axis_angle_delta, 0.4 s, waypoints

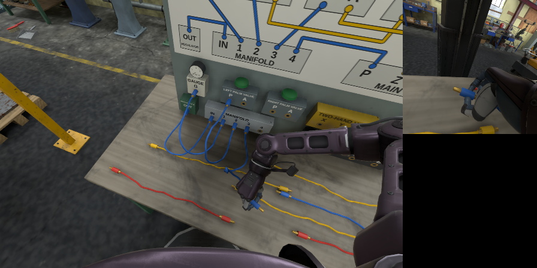R 250 -156 863, -36 -22 -91, -63 77 6, 5, tips 14 25 91, 15 47 93, 5 38 52, -9 36 47, -18 36 42. Base. Head 2 56. Camera 122 0 1446, 56 2 -83, 3 -100 0

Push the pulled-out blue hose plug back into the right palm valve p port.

position: 1.8 -0.5 1.2; rotation: -0.05 0.07 -1.00 18.4; gripper: 0.0; thumb: 0.2 1.2 -0.5; index: 0.3 -1.4 -0.8; middle: 0.0 -0.1 0.1; ring: 0.0 0.0 0.0; little: 0.0 -0.1 0.1
base: 0.0 0.0 0.0
